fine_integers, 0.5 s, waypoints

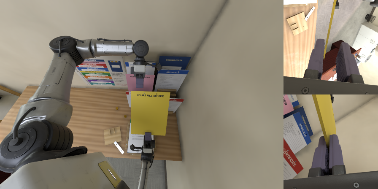R 282 55 311, 57 47 68, -53 -43 73, 2. L 413 241 526, -53 -43 -73, -56 -46 69, 22. Base. Head 42 62. Camera 208 43 951, 35 31 -88, 67 -74 0
28157,5484,31146,4312,9203,21041,247,41329,24133,52569,21926,-10396,-4183,2171,0,0,0,7317,10813

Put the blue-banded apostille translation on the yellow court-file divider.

18305,1724,15259,7010,14856,18371,0,55984,30943,53097,26433,-12553,-1438,4571,-13,-13,1,7311,10814
